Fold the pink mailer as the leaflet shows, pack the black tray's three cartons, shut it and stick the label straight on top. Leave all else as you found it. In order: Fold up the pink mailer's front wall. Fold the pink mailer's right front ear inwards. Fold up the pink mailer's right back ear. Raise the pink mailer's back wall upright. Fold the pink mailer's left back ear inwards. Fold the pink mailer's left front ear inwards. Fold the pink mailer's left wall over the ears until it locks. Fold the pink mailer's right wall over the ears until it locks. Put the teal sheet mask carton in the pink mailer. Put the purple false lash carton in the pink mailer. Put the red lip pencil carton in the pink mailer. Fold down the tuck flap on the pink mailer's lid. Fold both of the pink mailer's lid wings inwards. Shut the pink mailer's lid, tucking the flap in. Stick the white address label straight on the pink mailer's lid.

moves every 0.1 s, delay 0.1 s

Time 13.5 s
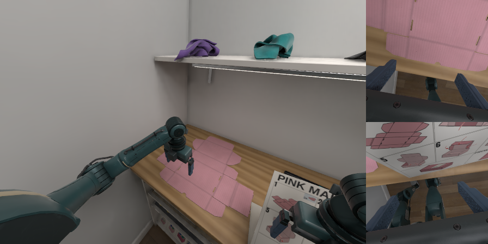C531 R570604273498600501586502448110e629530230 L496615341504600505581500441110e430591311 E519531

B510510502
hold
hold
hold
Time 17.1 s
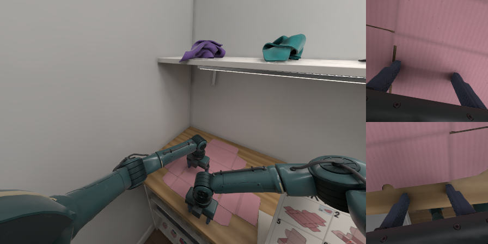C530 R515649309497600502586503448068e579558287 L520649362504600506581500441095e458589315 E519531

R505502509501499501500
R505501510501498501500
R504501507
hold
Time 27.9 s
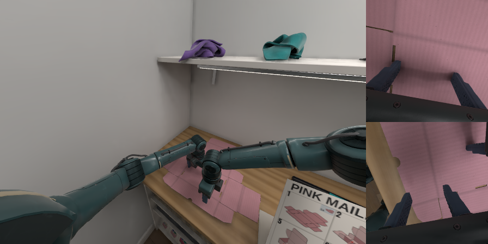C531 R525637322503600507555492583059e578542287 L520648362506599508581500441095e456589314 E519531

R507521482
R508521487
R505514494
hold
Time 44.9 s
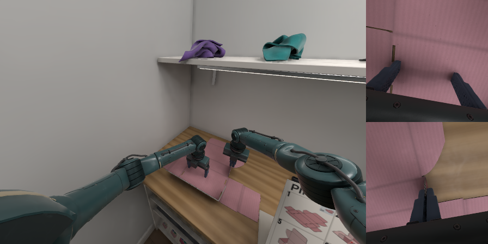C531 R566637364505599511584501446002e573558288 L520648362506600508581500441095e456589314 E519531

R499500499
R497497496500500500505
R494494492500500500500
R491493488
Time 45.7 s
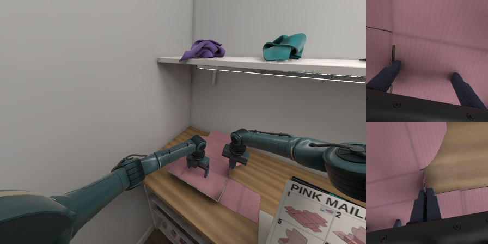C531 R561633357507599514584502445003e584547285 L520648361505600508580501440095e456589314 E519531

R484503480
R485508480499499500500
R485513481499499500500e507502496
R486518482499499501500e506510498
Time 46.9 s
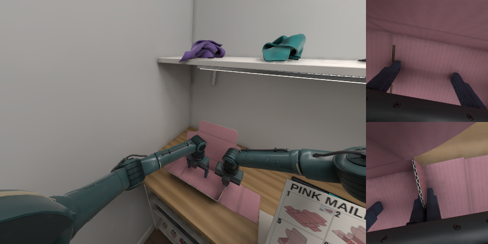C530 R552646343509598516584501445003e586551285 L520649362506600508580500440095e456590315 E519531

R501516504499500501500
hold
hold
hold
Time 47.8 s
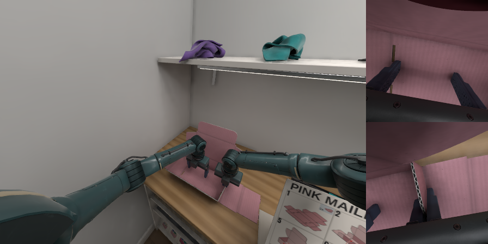C530 R552647343508598515584502445003e587555285 L520648362506599508580500440095e457592313 E519531

Le507516486
hold
hold
L496512498
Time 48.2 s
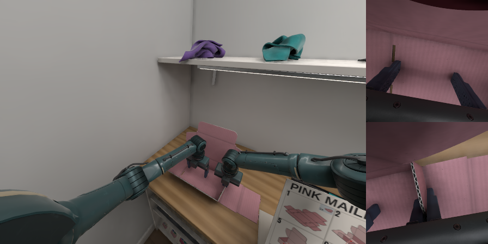C530 R552647343508598515584502445003e587555285 L520648362506599508580500440095e459595310 E519531

L496505500
L495498503
L493492507499501499488
L486491514502507496500
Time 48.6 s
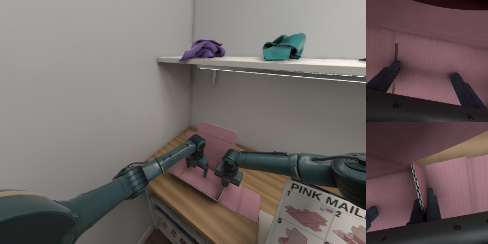C530 R552647343508598515584502445003e587554284 L518646362505600507580500440089e458594311 E519531

L476496519503512493482
L470499522504515492500
L471499523505515491486
L473500523504515491500
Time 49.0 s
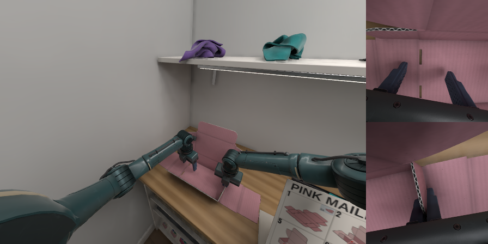C530 R552647343508598515584502445003e587554284 L508644370516598510568496426067e448595311 E519531

L475501525504515492486
L482502530505515492500
L492502534505515492489
L504504531504514493500
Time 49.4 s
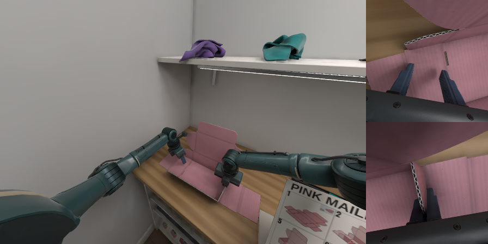C530 R552647343508598515584502445003e587555284 L498644383533594511546495411041e440591313 E519531

L512505523503511494500
L510503506502504498500
L505501489500496502500
L499502478499491504500
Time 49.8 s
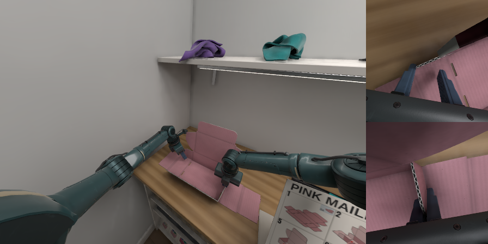C530 R552647343508598515584502445003e587555284 L501644385537592512540496408042e443590314 E519531

L501502472498489505497
L505502471498488505500
L510503473498486504497
L517504478497484504500
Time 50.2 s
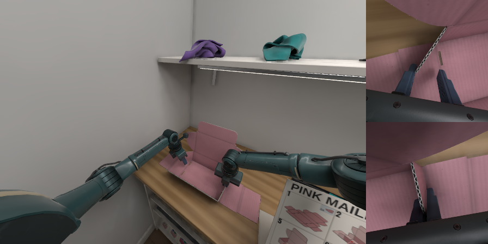C530 R552647343508598515584502445003e587555284 L502643375529594517554498416037e437595310 E519531

L521504482497484504497
L525503487498485503500
L528504492499485502496
L532504499500486502500
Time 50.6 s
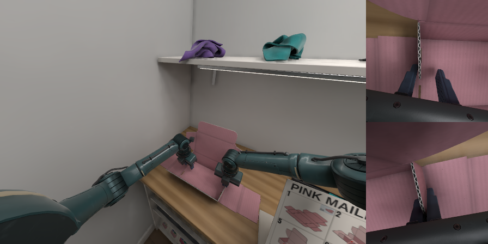C530 R552647343508598515584502445003e587555284 L513644367520596521575499434030e445599307 E519531

L532504505500488502500
L528504511500492501500
L521503513
L511502509
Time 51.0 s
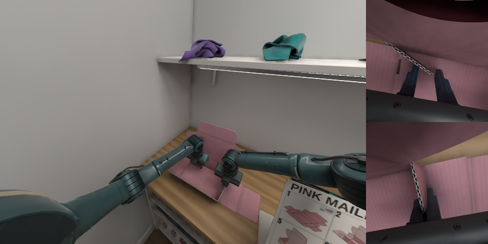C530 R552647343508598515584502445003e587555284 L523645369515596523583501444030e456597308 E519531

L502502503
L484501495498500501500
L468500489495500503500
L460500493494503503500
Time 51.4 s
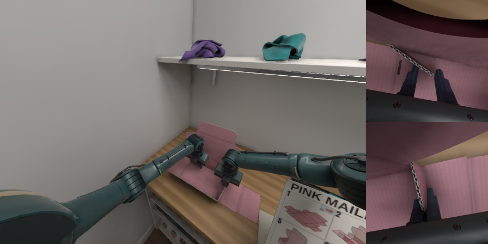C530 R552647343508598515584502445003e587555284 L518644367513597520583501444030e454598308 E519531

L457499500494507503500
L455496506497506502500
L454494507501502501490
L451494509505499499500e454499492
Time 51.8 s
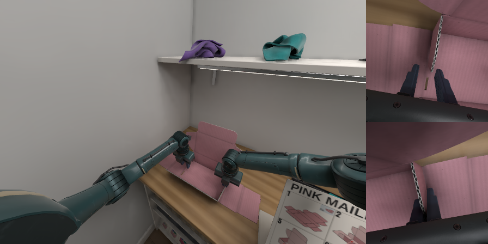C530 R552647343508598515584502445003e587555284 L499642368512598517579501438029e438598308 E519531

L449496510507498498482
L450499508508497497500
L452502502509497497495
L458504487508497497500
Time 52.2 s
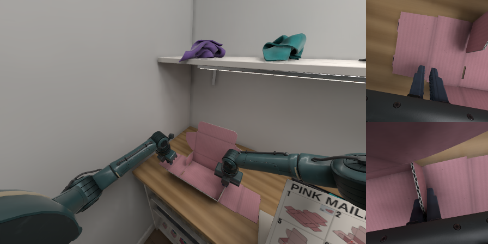C530 R552647343508598515584502445003e587555284 L476640370515594530581505442003e417598300 E519531

L468506471508497498495
L488509465508497498500
L507512466508497497500
L528513477508497497500
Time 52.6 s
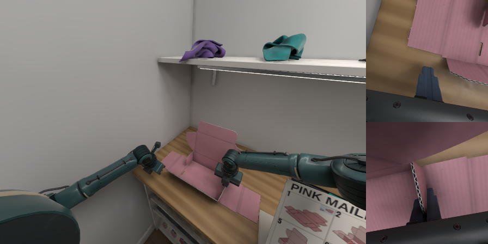C530 R552647343508598515584502445003e587555284 L469642358517590541584509446000e404598288 E519531

L540511491506498497500
L535503510501501494500
L524495526496505492500
L524490526493507490500
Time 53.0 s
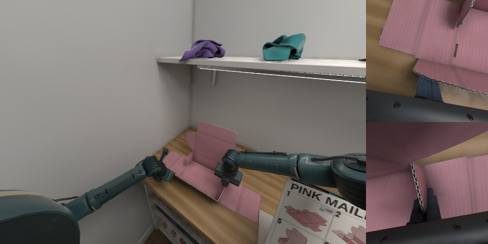C530 R552647343508598515584502445003e587555284 L482645356523586546584506447000e409605285 E519531

L531489517492508489500
L536492504492508488500
L535497493492508487500
L529503484492508488500
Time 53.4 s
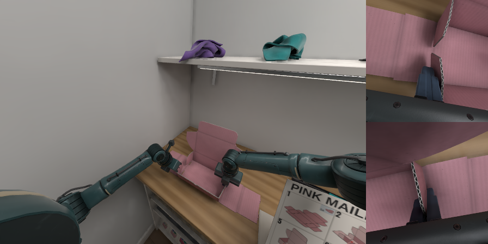C530 R552647343508598515584502445003e587555284 L497640359545584530575483437000e418604293 E519531

L523507478493507489500
L513511477495504493500
L505510481
L502507489
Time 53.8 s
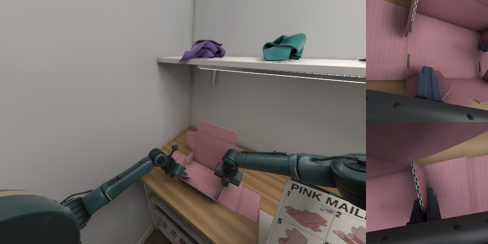C530 R552647343508598515584502445003e587555284 L504643350556581521568470433000e418607289 E519531

L500503500500500501500
L496492516502498504500
L490482529505495508500
L478481532506493510500
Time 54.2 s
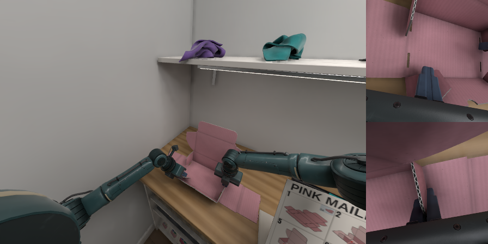C530 R552647343508598515584502445003e587555284 L502639355550583526572477435000e419605292 E519531

L471485528506493510500
L479492517504496507500
L493498507
hold
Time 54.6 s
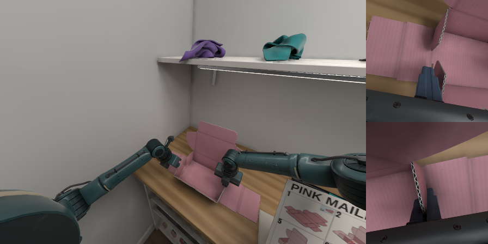C530 R552647343508598515584502445003e587555284 L493635362540585534578488439000e416602294 E519531

hold
hold
hold
L502504503
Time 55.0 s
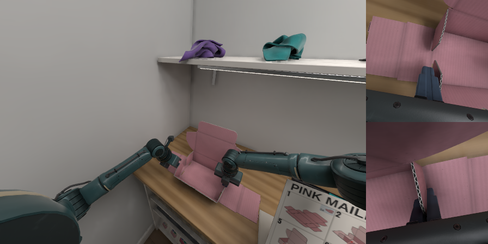C530 R552647343508598515584502445003e587555284 L493635362540585534578488439000e416602294 E519531

hold
hold
hold
R502514502500499500490 L506498510496499505500
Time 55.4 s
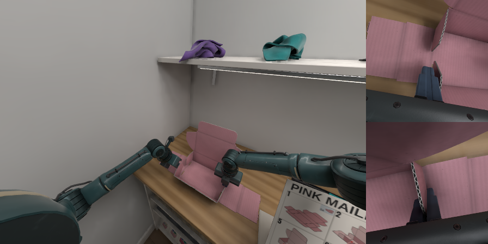C530 R552647343508598515584502445003e587555284 L494635362540585534578488438000e417602295 E519531

L512494517492498511500
L515491520490498513500
L514491520490498513511
L514490520491499513500
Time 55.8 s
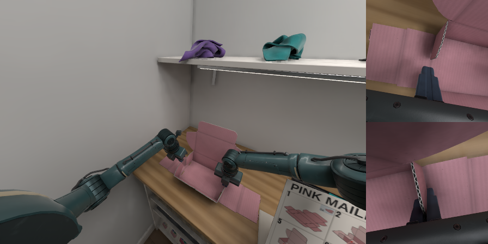C530 R552647343508598516584502445003e587555284 L498632368526593525581493442000e428599304 E519531

L514491518491499513521
L512494511494499509500
L510498505498499504517
L508501501
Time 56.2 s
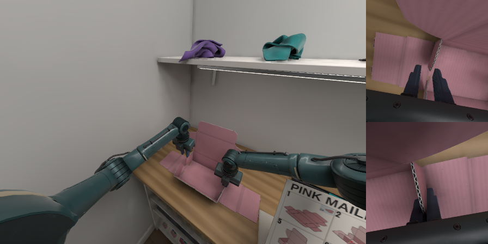C530 R552647343508598516584502445003e587555284 L504628374510598515582500443031e445589315 E519531

L508502500
L505502501
L502504502
L501516502499500500500
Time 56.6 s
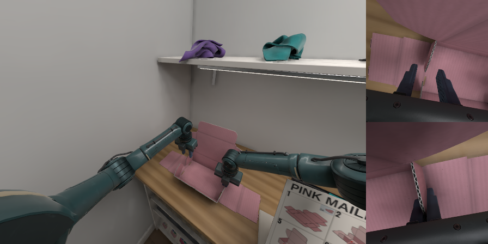C530 R552647343508598516584502445003e587555284 L506628373510598516583500444036e447590315 E519531

L501529502499500500490
L502532502
L503530501500500500476
L503529501
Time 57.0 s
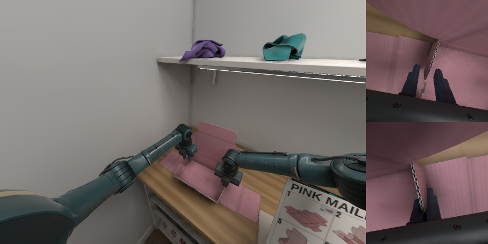C530 R552647343508598516584502445003e587555284 L507638373510598515583500444023e448592313 E519531

L503528501500500500490
L502521501
L502514501500500500494
L501511501
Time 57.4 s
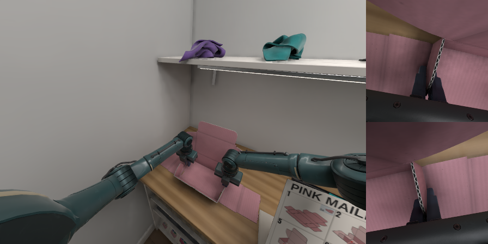C530 R552647343508598516584502445003e587555284 L508648373510598515582500443003e450595311 E519531

L501513501
hold
R501512501500499500510 L500513501
R500506501500499500505
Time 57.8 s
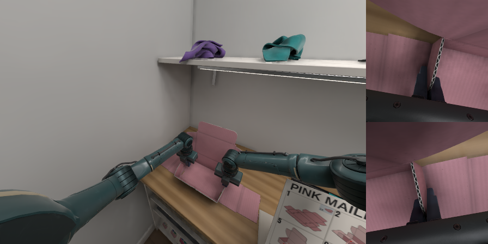C530 R552647343508598516584502445003e587555284 L508648373511598516583500444003e450595311 E519531

R500499500499499500513
R500496500
R500495502500500500523
hold
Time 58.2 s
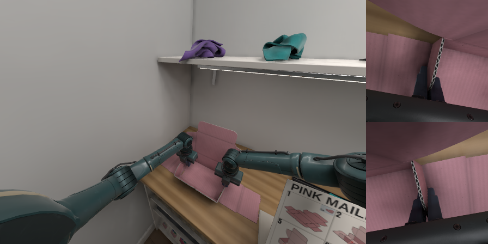C530 R551646342508598515584502446005e588553284 L508648373511598516582500443003e449595311 E519531

hold
R500501502
hold
hold
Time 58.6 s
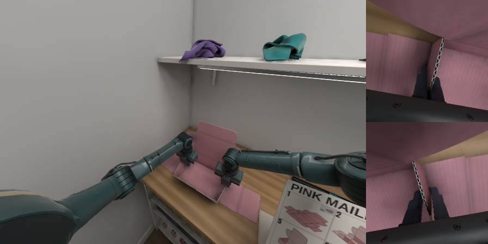C530 R551645342508598516584502446027e588553284 L508648373511598516582500443003e449595311 E519531

hold
hold
R500499501
R500486500
R501471499
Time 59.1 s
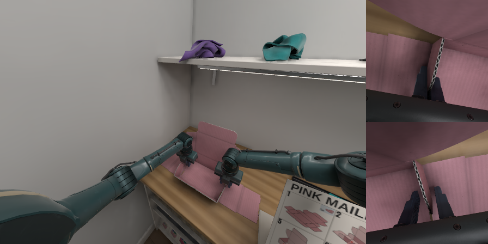C530 R551644342508598515584502446028e589551283 L508648373511598516582500443003e449595310 E519531

R501463499
R500464498500498500500e508474496
R500472496498490499500
R500481495497481499500
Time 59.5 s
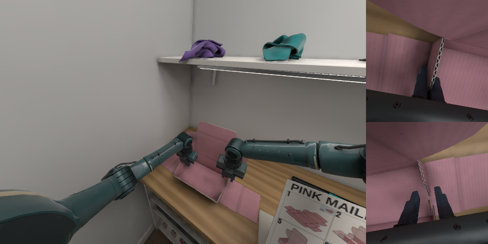C530 R551628340508598516586502449028e593541281 L508648373511598516582500443003e449595311 E519531

R500489496496475499500
R501493497496472498513
R500495497496470498500e504495497
R500496497496470498523
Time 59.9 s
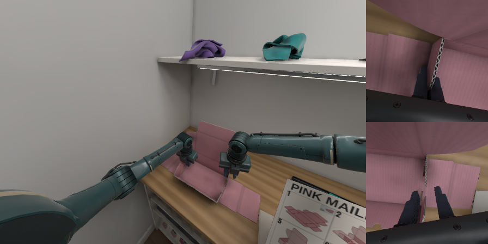C530 R551623338505599514599497485035e596539279 L508648373511598516582500443003e449595311 E519531

R500498496496470498500
R499499495497470499517
R499500494496470499500
R499501494496470498516e501498499
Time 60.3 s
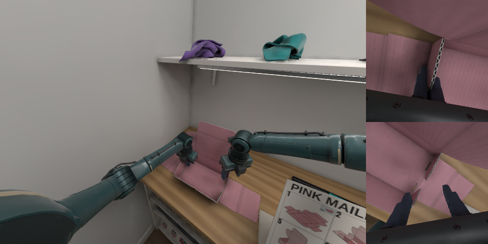C530 R551621335502599512595494530066e598539278 L508648373511598516582500443003e449595311 E519531

R499503495496471498500
R499503495496471498516
R499503494496470498500
R499503495497472499500
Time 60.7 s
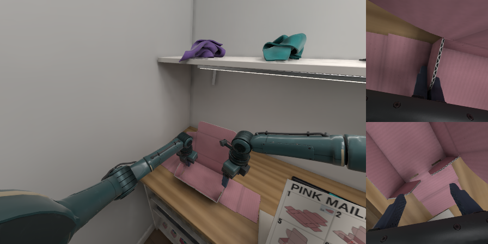C530 R550621332502600507572493569090e598539278 L508648373511598516582500443003e449595311 E519531

R500503498498483499500
hold
hold
hold
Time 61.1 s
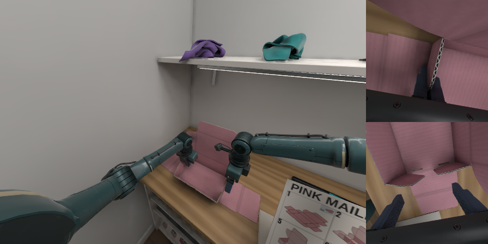C530 R550622330502600506556494583090e598540278 L508648373511598516582500443003e449595311 E519531

R496508505496500502511
R492514508493500505519
R491515508494500505500e488512508
R493513507496500503500 Le502500500
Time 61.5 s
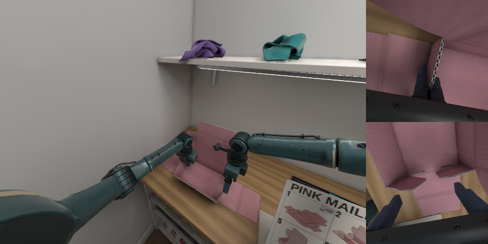C530 R548625332498600500556502583107e595544280 L508648373511598516582500443003e449596311 E519531

R496513505 L499505501
R499513502 L499499501498500501511
R501509501 L500498501
hold
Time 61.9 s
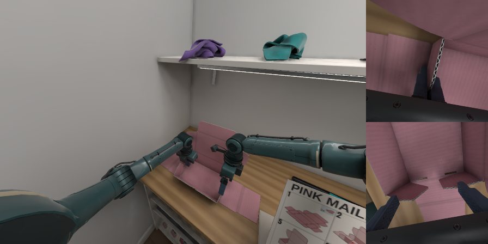C531 R546629333496600497556505583109e593546281 L507647372510598515582500443011e449594311 E519531

R501508499
R501508499500500500486 L500500501500500500514
R502509501499500500500
R503509503498500501473
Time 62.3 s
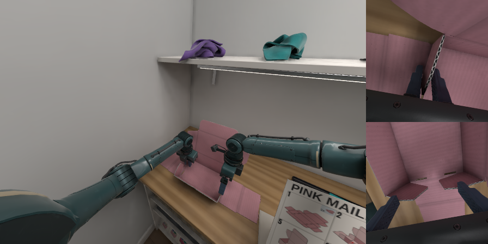C531 R546629333495600497556505583103e593546281 L508647372510598515582500443027e449594311 E519531

R504510503
R504510503500500500478 L499497500
R503510503500500499500 L499479500498500500500
R503510503501500499483 L497460502496500501504
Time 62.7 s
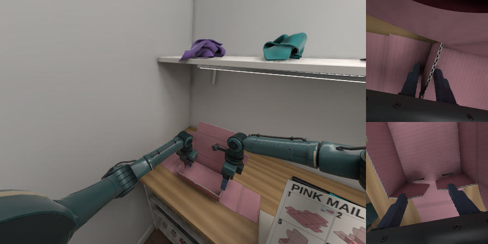C531 R547630335494600496556507583067e592548281 L507646372510598514582500443028e449593311 E519531

R504511504502500498500 L488456506495500501500
R504511504503500497484 L477464510495500501510
R503511503503500498500 L465482515495500501500
R502512501501500499500 L458499518495501501509
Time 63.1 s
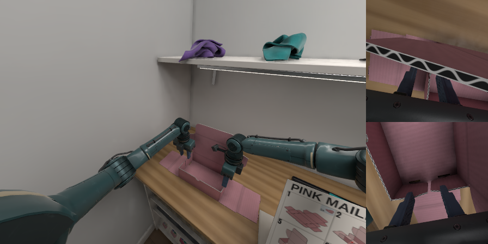C531 R549631337498600500556501583044e592548282 L500628375509599508582497443041e445587316 E519531

L457515520495501502500
L462526521495500502509
R502512500500500500500 L469536520495500501500
L477539517496500501500
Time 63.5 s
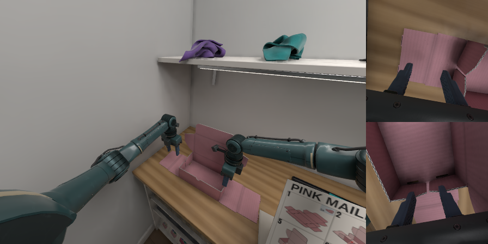C530 R549632337499600501556500583043e592548282 L484634383507600501582495443057e442584318 E519531

L486532511497500501500
L495522506
L500514502
L502510501500500501503
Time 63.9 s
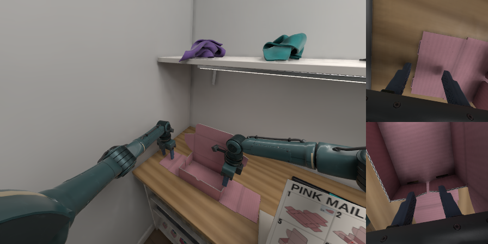C531 R549632337499600501556500583043e592548282 L477647387506600496582493443058e448581319 E519531

L502506501
hold
L501504502
hold
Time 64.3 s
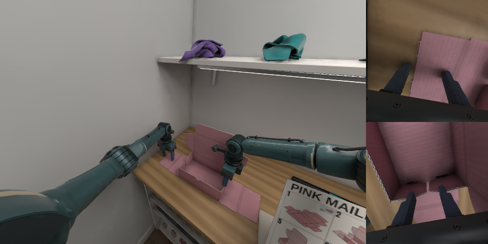C530 R549632338498600501556500583043e592548282 L477648387505600496582494444060e450581320 E519531

hold
L501504502500500499500
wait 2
L504504500
L507504498
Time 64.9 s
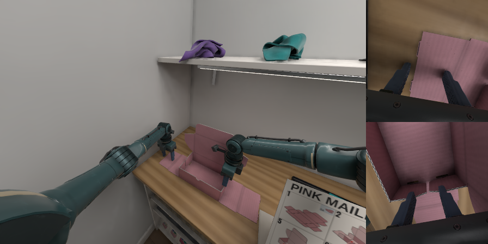C530 R549632338498600501556500583043e592548282 L477648387505600497582494444060e449582320 E519531

L509504496
L510503495
L507497497
L505490499
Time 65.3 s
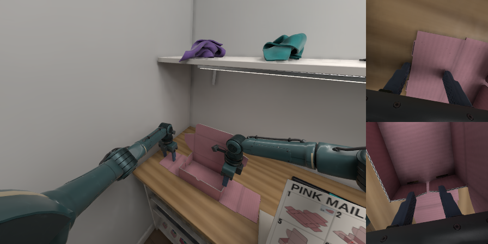C530 R549632337499600501556500583043e592548282 L479648385505600497582495444063e448583318 E519531

L507485498499500499497
L508483496
L512481494
L516479491
